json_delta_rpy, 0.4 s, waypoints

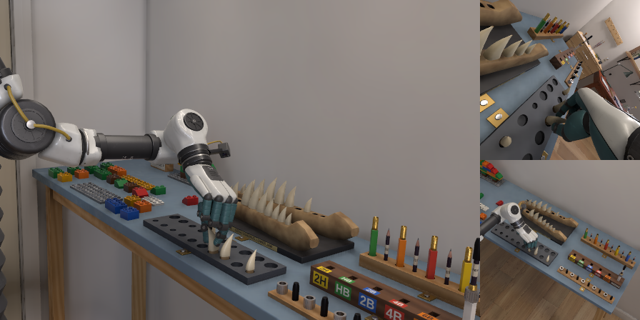R 390 -496 844, -21 -6 -98, 7 -100 5, 2, tips 15 34 125, 16 59 126, 6 44 74, -10 40 66, -22 39 59. Base. Camera -250 -1221 1195, 68 70 -20, 72 -69 4

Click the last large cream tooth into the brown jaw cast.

{"arm": {"position": {"x": -0.3, "y": -0.2, "z": 13.2}, "grip": 0.00, "thumb": {"thumb_x": 2.0, "thumb_y": 13.0, "thumb_z": -4.0}, "index": {"index_x": 2.0, "index_y": -11.0, "index_z": -4.0}, "middle": {"middle_x": 0.1, "middle_y": 0.2, "middle_z": -5.1}, "ring": {"ring_x": 0.0, "ring_y": 0.0, "ring_z": -5.2}, "little": {"little_x": 1.2, "little_y": 1.0, "little_z": -3.5}}}
